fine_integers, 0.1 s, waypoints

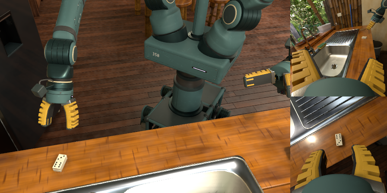R 769 -87 123, 50 21 -84, 40 -92 1, 52. L 437 362 223, 92 -38 -7, -37 -84 -39, 87. Camera 1035 374 653, -62 -40 -67, -54 84 0
76891,-8662,12269,-28489,-6005,-8471,5218,43685,36195,22319,-21131,8795,-21360,8696

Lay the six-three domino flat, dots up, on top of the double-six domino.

76592,-8849,12592,-28390,-6199,-8337,5013,43707,36195,22305,-21141,8789,-21351,8702
